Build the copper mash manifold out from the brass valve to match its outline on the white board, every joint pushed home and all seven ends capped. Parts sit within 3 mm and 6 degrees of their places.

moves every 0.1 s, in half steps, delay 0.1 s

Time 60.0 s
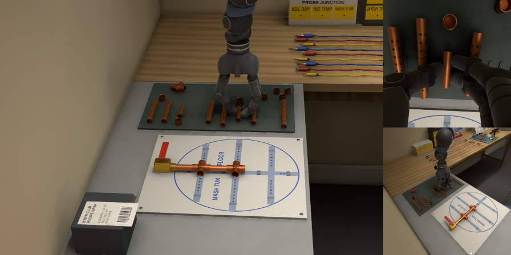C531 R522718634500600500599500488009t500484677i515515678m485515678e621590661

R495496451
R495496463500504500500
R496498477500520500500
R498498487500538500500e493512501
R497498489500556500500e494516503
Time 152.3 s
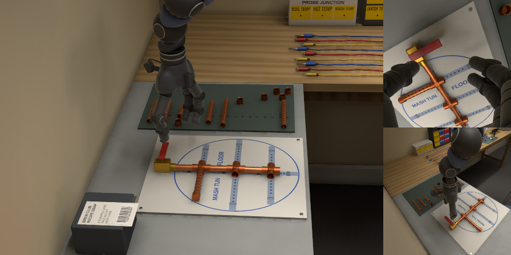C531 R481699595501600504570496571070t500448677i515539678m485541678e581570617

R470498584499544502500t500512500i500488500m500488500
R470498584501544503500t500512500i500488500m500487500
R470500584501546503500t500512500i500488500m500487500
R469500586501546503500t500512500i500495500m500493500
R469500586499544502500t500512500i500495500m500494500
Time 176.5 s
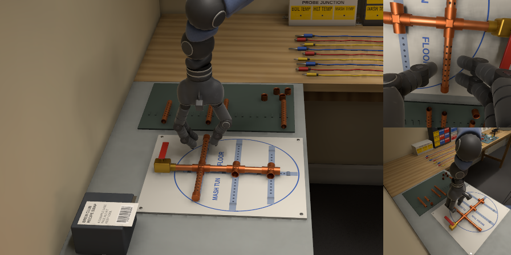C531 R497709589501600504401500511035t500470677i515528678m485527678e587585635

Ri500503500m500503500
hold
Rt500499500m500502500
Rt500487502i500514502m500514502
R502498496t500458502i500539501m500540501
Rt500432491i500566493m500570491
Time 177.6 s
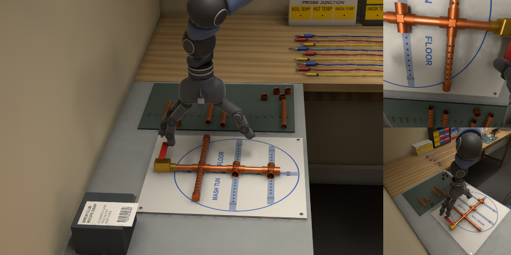C531 R499709589501600504401501510152t500387662i515584676m485615663e587586635

Rt500496496i500548471
Rt500502501i500549470m500499500
R488496498501494503500t500513511i500511499m500490506
R485498498499484502500i500505501m500487508
R486498497497464501500t500512510i500504501m500488509
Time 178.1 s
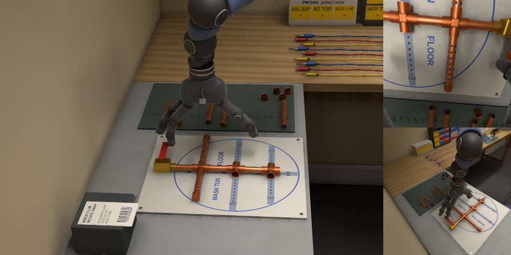C531 R499709589501600504400500507152t500388663i515584678m485613663e588585635

R493502496496442500500t500513509m500489508
R498500495496426500500t500513508m500487508e505484496
R500498496496420500500t500512506m500486508
R502496496496418500500t500505503i500503499m500489506
R503500499495418502500t500502501m500496503e505484496
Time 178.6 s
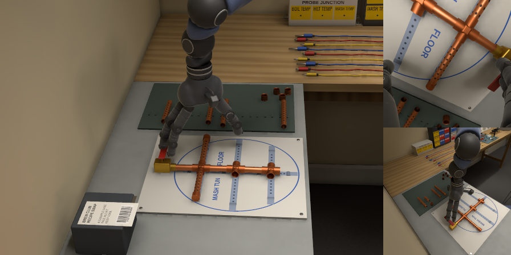C531 R497709588499600501413500451152t500407676i515589678m485596675e589581634

R503502499495418502500t500501501m500496503
R501500498495418502500t500501500i500498501m500498501
R500498496496424503500t500507503i500493503m500493503e500482488
R500498496496432503500t500501500i500499500m500498501
R502498496496448503500i500502499m500499500
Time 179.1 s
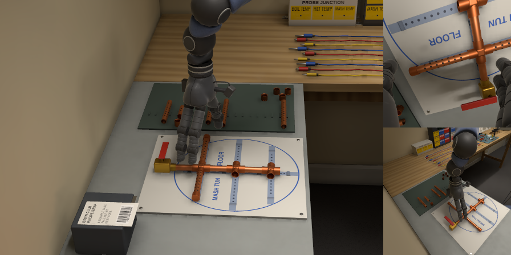C531 R498710588499600496466496406152t500411678i515586680m485589679e590575632

R501498498499466502500
R501498498499482502500
hold
R501498498500498500500
hold
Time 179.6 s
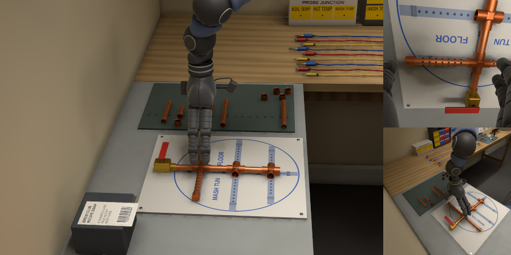C531 R498710588499600494488494401152t500409677i515589678m485589678e591575632

hold
R499502497
R500510500
R500520500502500501500
R500526500e487516495
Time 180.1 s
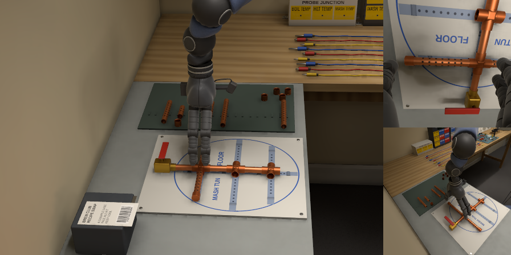C531 R498712589499600494489494401152t500409677i515589678m485590678e590576632

R501524498
R502516496
R501506498
R501502498
hold
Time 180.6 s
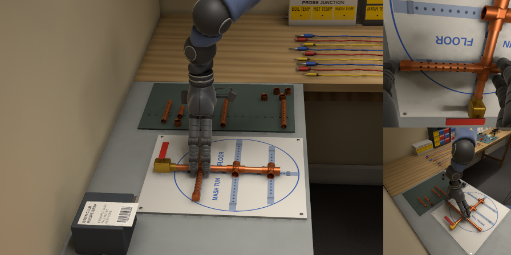C531 R498717589499600495489495401152t500409677i515590678m485590678e589578632

hold
Rt500501500i500499500m500499500
Rt500509500i500491500m500491500
R500498496t500512500i500488500m500488500
R499498493t500511500i500488500m500489500
R500500491t500503502i500499501m500500501
R500500491500502500500t500510504i500494503m500494503
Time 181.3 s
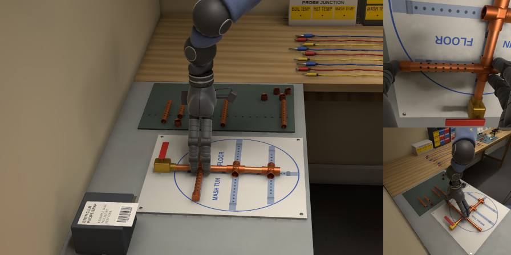C531 R497717588499600495489495401143t500416676i515581678m485581678e589578632

R500500488t500522506i500486504m500486504
R500502488t500532506i500478505m500478505
R501504487t500531505m500480504
R500506488t500528502i500478502m500479502
hold
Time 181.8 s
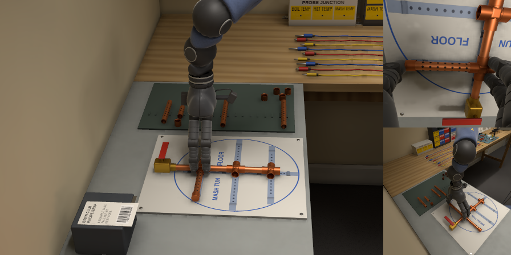C531 R497716586499600494488494401125t500426680i515574681m485573681e588578632

R501508494498500499500t500525500i500480501m500481500
Rt500527500i500479501m500480500
Rt500528500i500478501
hold
R500506496
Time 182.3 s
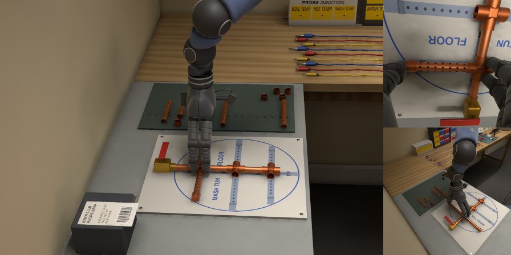C531 R497717586499600493488493401123t500426678i515573680m485571680e588579632

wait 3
R502504496t500519502i500485501m500487501
R500502496t500506501i500496501m500496501
Rt500499500i500501500m500501500
R500498496t500498500i500503500m500502500
R502484496t500497500i500504500m500503500
R502470496500502500500
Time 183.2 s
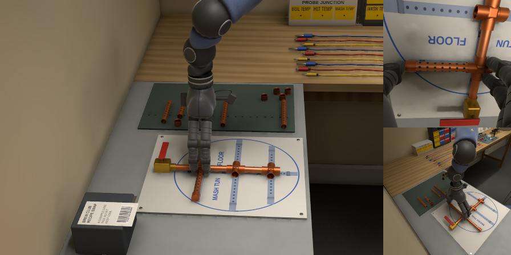C531 R497715586499600493488493401130t500422677i515576680m485573680e588578632

R501460498m500501500
R499464497t500498500i500500499m500502500
R499476497i500500499m500503499
Rt500499499i500501499m500504499
Ri500502499
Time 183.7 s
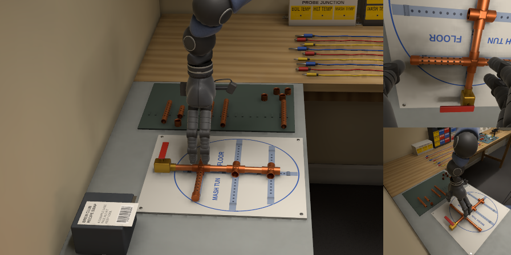C531 R497710586499600493488493401135t500420677i515577678m485578679e591575632

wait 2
Ri500501500
R510498503500498500500t500510500i500492500m500493499e504496502
R524498515500494500500t500513500i500488500m500490499
R540496531502480501500i500488500m500489500
R556496547503460504500t500506500i500488500m500488500e545498539
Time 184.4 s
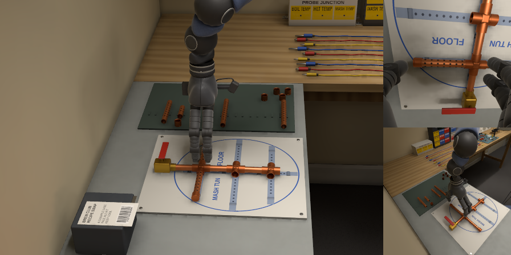C531 R502710589499600493494493400114t500431677i515568678m485569678e594573634

R567496557503446504500t500504500i500488500m500488500e558504552
R570498559503440504500t500504500i500488500m500488500e563514560
R570498559504438502500t500506500i500488500m500488500e565514556
R572498560504438502500t500508500i500488500m500488500e568520556
R572496560504438500500t500509500i500488500m500488500e569518554
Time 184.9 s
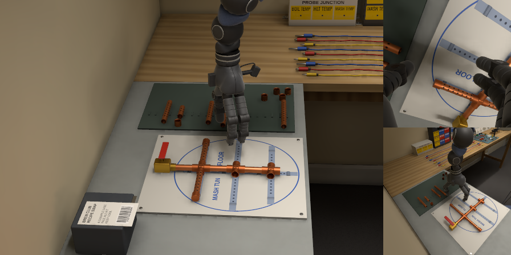C531 R519709605499600495545496411089t500439677i515550678m485551678e612574649

R572496560504438500500t500509500i500488500m500488500e568510547
R572498560504436500500t500509500i500488500m500488500e570520548
R572498560504436500500t500511500i500488500m500488500e575520546
R572498560504438500500t500512500i500488500m500488500e578534550
R570496559504438500500t500512500i500488500m500488500e577524543
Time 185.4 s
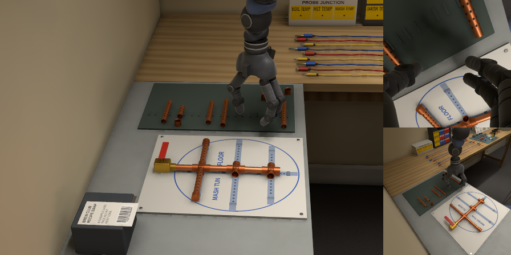C531 R538709622499600498586500450056t500454677i515532678m485533678e632579661

R569498557503440499500t500512500i500488500m500488500
R562496553503448499500t500512500i500495500m500495500e569518529
R553496541503462499500t500512500i500495500m500495500e559534530
R538498530503480499500t500512500i500497500m500496500
R522498519503492499500t500502499i500496499m500496499
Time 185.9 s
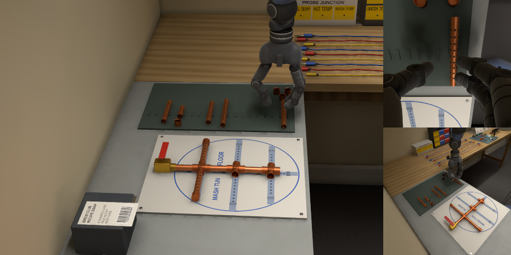C531 R552709634499600500599501486029t500471677i515522678m485523678e650584669

R511498506t500510496i500489497m500489497
Rt500502500i500499500m500499500
Rt500511497i500494498m500494498
Rt500498502i500504501m500504501
R499502497t500501500i500501500m500499500
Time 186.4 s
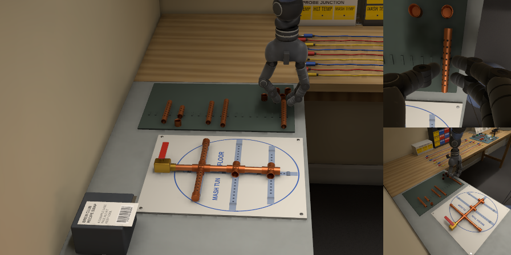C531 R554709636500600500599500488011t500481674i515515676m485515676e651584669

R497512496t500497502i500505501m500504501
R497524496i500503501m500503501
R497534496
R498532499
R501522498
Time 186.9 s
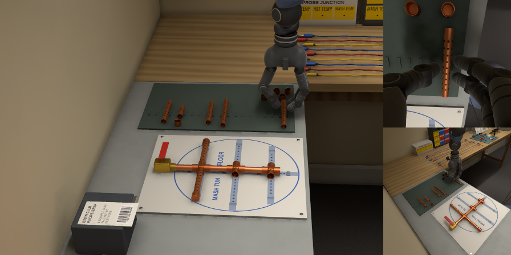C531 R554715636500600500599500488018t500478676i515520678m485519678e648588670

R501510498
hold
hold
hold
Rt500504500i500496500m500496500
hold
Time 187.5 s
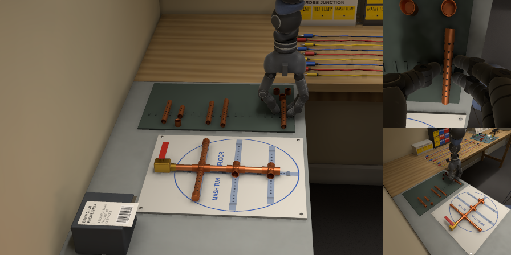C531 R554718636500600500599500488017t500479676i515519678m485519678e648589671

Rt500504500i500495500m500495500
Rt500504500i500495500m500495500
Rt500504500i500495500m500495500
Rt500499500i500499500m500499500
Rt500501499i500499499m500499499
hold
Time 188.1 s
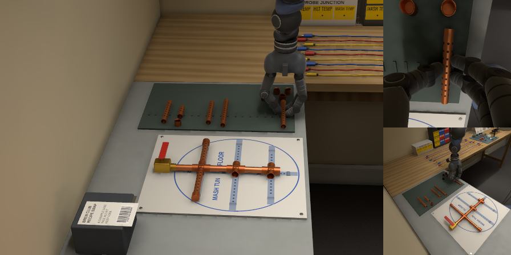C531 R554717636500600500599500488009t500483676i515515678m485515678e648589670

hold
Rt500501500
R500498491
R499498481
R496498466e483494493
R494498449e474494490
R493496434
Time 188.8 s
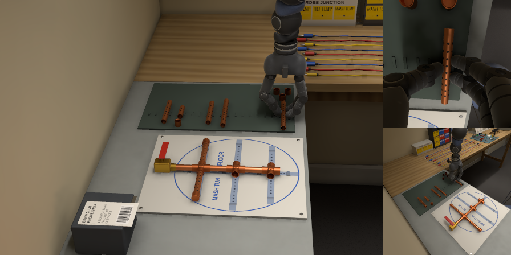C531 R553718632500600501599500488009t500483676i515515678m485515678e645587669

R491498429
R492498436
R495498451
R498498467498508499500
R501498482498522499500
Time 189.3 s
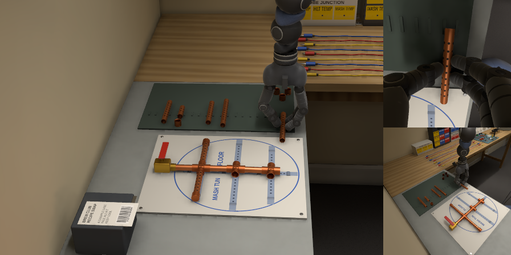C531 R551717616500600501599500486009t500483677i515515678m485515678e637587666

R503498495500542500500e503506504
R503498499500560500500
R503498499500570500500
R503498499500574500500
R502498501500574500500e509516509
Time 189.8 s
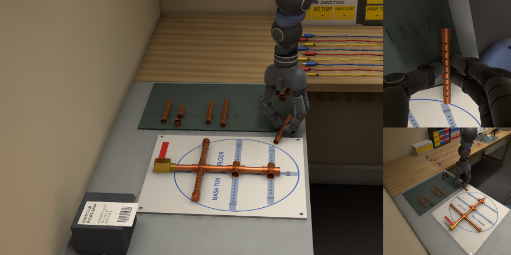C531 R552717616500600500579500438009t500483677i515514678m485515678e638590668

R503498499500576500500
R503498499500576500500e507516508
R501498498500576500500
R501498498500574500500e503516506
R502498496500572500500
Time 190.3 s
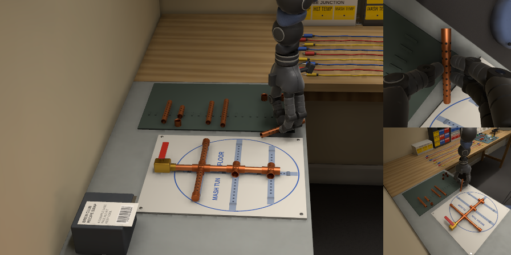C531 R552717616500600500528500404009t500483677i515514678m485515678e639593669

R500498496500560500500
R500498496500542500500e501510503
R500498496500524500500
hold
hold
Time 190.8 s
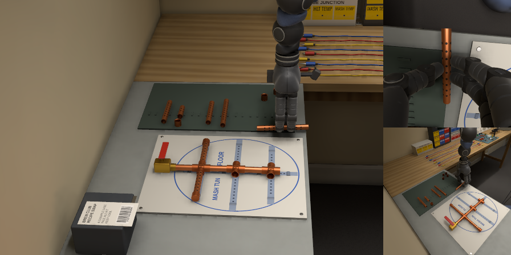C531 R552717616499600500489500401009t500483677i515514678m485515678e639595670

hold
R500500496507498499500m500499500
R500500496515496497500t500499500m500499500
R499502493523494496500t500498500i500502500m500502500e447476473
R500502491526492498500t500497500i500503500m500503500e439460462
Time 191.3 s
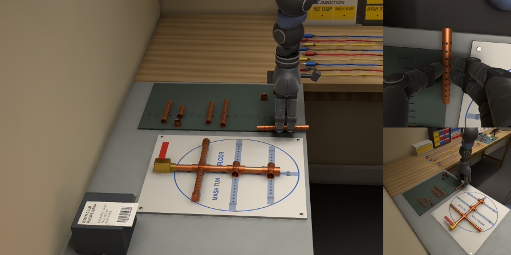C531 R552718616501600509491509401010t500482677i515515678m485516678e633592667

R500502491522492498500i500503500m500503500e444452457
R500502496517494498500e457462467
R501502498t500499500
R501502498i500502500m500501500
hold
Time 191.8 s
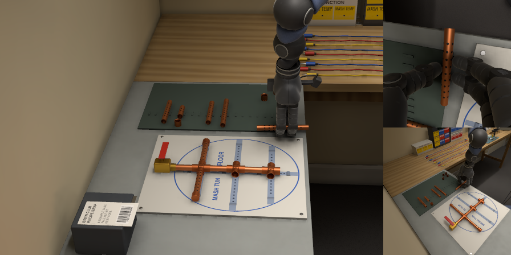C531 R552719616501598521495521402015t500480677i515517678m485518678e624584660

hold
Rm500502501
hold
Rt500504500i500498501m500498501
Rt500505500i500497501m500497501
Rt500505500i500497501m500496501
Rt500501500i500501500m500500501
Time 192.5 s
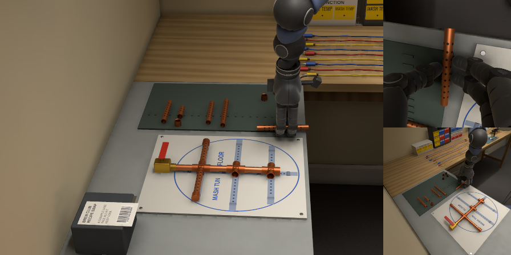C531 R552719616501598521495521402012t500482677i515516678m485516678e624584660

R501502498t500507497i500496498m500496498
Rt500514494i500490496m500491496
Rt500519491i500486494m500487494
Ri500487495
Ri500487495m500487495
hold
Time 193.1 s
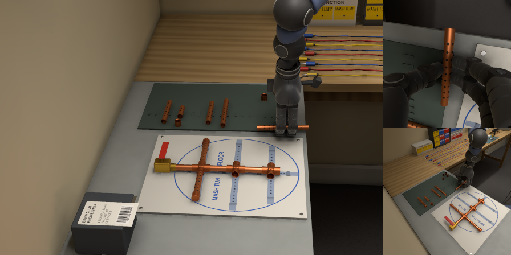C531 R552719616501598521495521402009t500484676i515515677m485515677e623584660

hold
R502490496
R502480496500502500500
R499462502498506504500
R498450508493512508500e551482515
R498454520483524518500e591486530
R498466529473538524500e625514551
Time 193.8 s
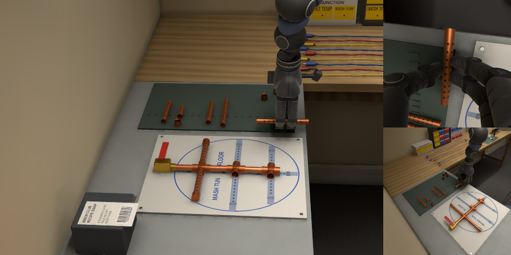C531 R552711618496599515485515402008t500484676i515515677m485515677e634580662

R500474534467546527500e643550563
R499480536462550527500e649568561
R496482537458552527500e649576553
R495482538452554524500
R497482539449554522500
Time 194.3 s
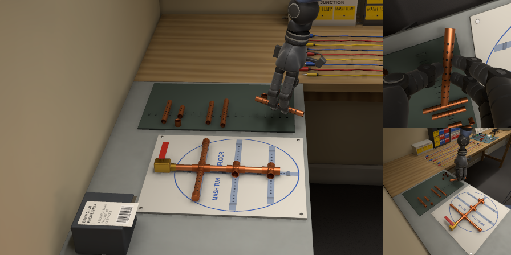C531 R550706626475596487445475421008t500484676i515515677m485515677e670595676

R497484542445554517500
R496486544439552515500
R496486544437550511500e608584507
R496488544434548507500e591574500
R495488543432544503500
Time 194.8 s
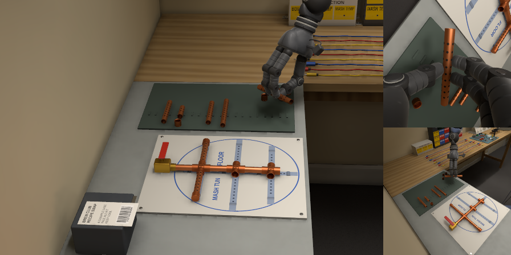C531 R549702636454580460425442470008t500484676i515515677m485515677e699616680

R495490543429540500500
R495490543429536497500
R495492543428532494500
R496492541427526492500
R495492538428520490500
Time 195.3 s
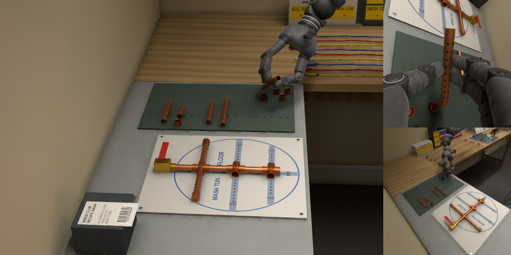C531 R546699648439545435423449538008t500484676i515515677m485515677e710632679

R495492534434516491500
R494494531439512491500e495554502
R496494528442508489500
R495494525447504489500
R495494525452502492500
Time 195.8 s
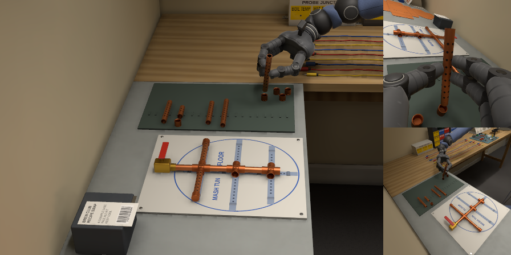C531 R545696657435514425424486563008t500484676i515515677m485515677e709645679

R494492524464502494500
R493492521479500497500
R494492511489500499500
hold
hold
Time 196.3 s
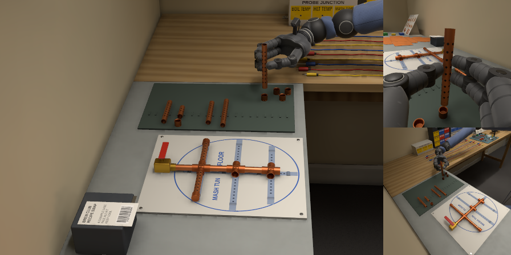C531 R544695662435503424424501565008t500484676i515515677m485515677e707652679

hold
R501508494503502504500
R500520491
R500522491
R500514496
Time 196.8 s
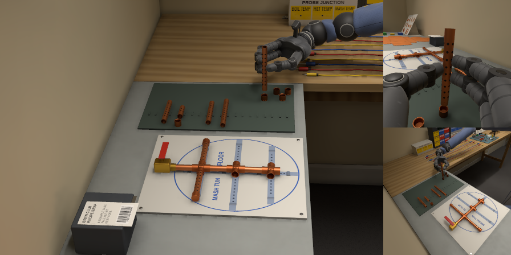C531 R544699661435502424424499565008t500484676i515515677m485515677e707654679

R501506498
hold
hold
hold
R500496496503500499500t500516493m500486494
R499498497
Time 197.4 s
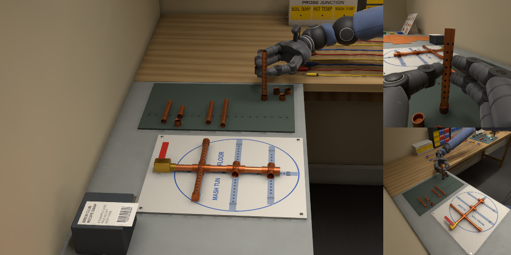C531 R544700661435503424424499565008t500484676i515515677m485515677e707654679

R499500497
R499502497500498500500
R500502496
hold
R500500496
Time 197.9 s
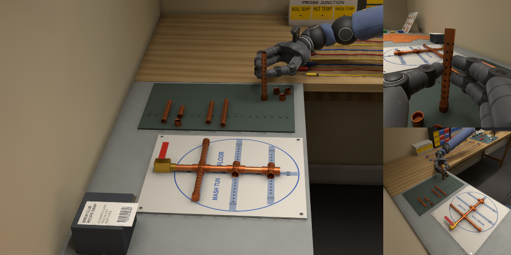C531 R544701661435503424424499565008t500484676i515515677m485515677e706654679

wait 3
R499498497
R499500497
R500502496
R502502496
hold
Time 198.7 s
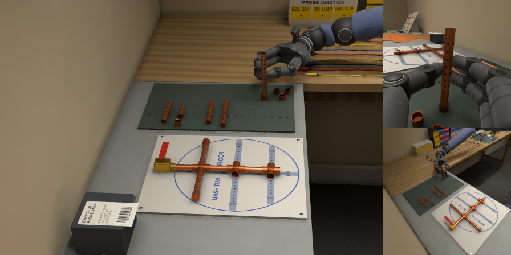C531 R544701660435503424424498565008t500484676i515515677m485515677e705654679

hold
R501496498
R501490498
R501480498
R500470496
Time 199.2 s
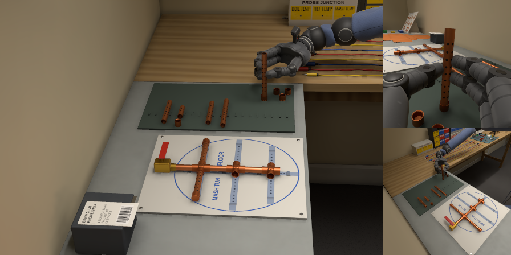C531 R544701661435503424424499565008t500484676i515515677m485515677e706654679

R497462480505500503500
R492462461513500505500
R485472439532498516500e501476503
R480486425552494526500e496472503
R480496420564490533500e488462505
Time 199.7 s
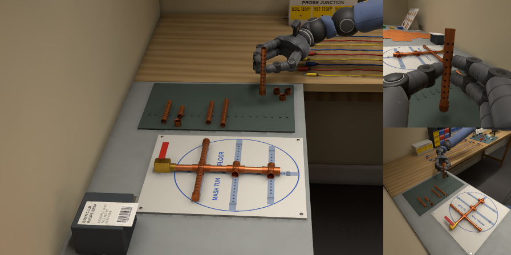C531 R542694652436510424424482562008t500484676i515515677m485515677e707648679

R481500423568486533500e481452505
R482502426568482533500e473452508
R482502426568478533500e467452507
R482504426569476531500e463456505
R482502426568472530500e454452504
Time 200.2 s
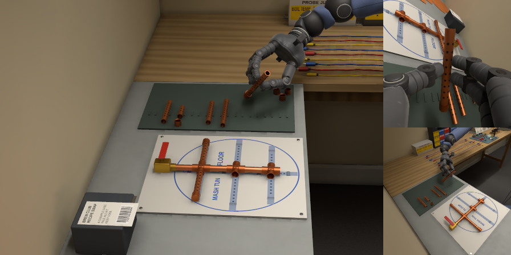C531 R536696631440537429433428519008t500484676i515515677m485515677e700636681

R482504426566468530500e447450505
R482504426564464529500
R480504425565460527500
R480504425563458526500
R481504423560454524500e413444496
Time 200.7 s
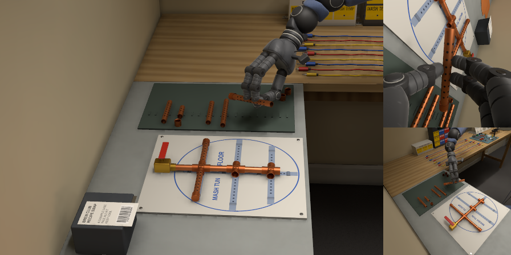C531 R532699614448559438456419461008t500484676i515515677m485515677e684623682

R482504424559452521500e411434492
R480504425557448520500e400432486
R481504423554446518500e393436480
R480504425551444515500e386430471
R481504423551442512500e381428464
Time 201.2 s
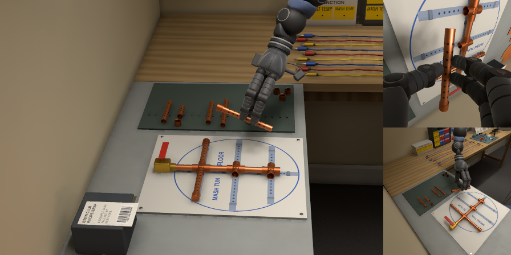C531 R527701595459578452499447415008t500484676i515515677m485515677e658606677

R481506423549438511500e376426452
R480506425547436510500e374424442
R480506425545436506500e371426431
R480506425542434503500e371428420
R480506425538434501500e374432410
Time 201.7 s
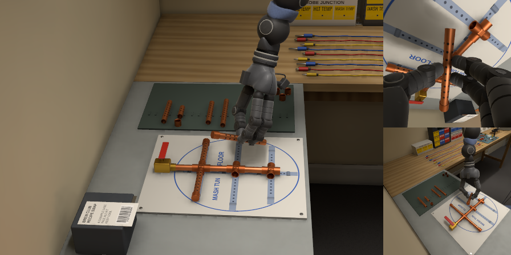C531 R522704575476593471558490419008t500484676i515515677m485515677e624586661

R482506426535434499500e379456413
R482506429532434495500e383480417
R481512428532432492500e381510421
R480516425528434490500e385508411
R479518422524436490500e390502401
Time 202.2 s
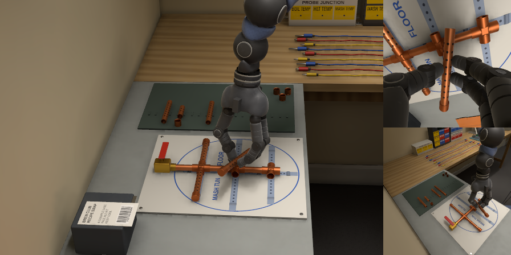C531 R517708557493599490594503467008t500484676i515515677m485515677e593581638

R483524431518452492500e408524422
R489534446510474494500e434544454
R496534470504490497500
R497524489
R499512497
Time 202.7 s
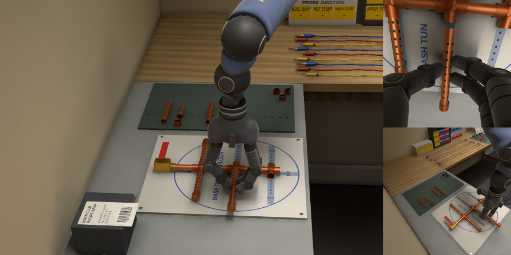C531 R514716546499600498600500490008t500484676i515515677m485515677e578586626

hold
hold
hold
hold
R502500501
R503504504498500499500
